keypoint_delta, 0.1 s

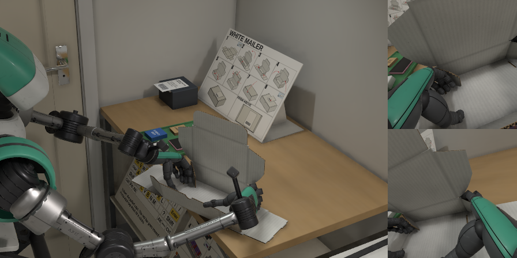R 113 963 1365, -55 51 66, 78 5 62, 96, tips 19 -37 106, 20 130 106, 4 131 108, -13 131 104, -31 124 84. L -15 991 1464, 37 91 -20, -59 6 -80, 50, tips 15 -15 124, 21 -80 125, 4 -79 125, -12 -79 121, -27 -81 109. Base. Camera 1834, 1 48 88, 100 -2 0

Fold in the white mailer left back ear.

R498511502507505507501495502t483510506i502498502m500500500r500500500l501501499 L505511496491506505497504512t500500500i500499500m500500500r500499500l500500500 B500500500
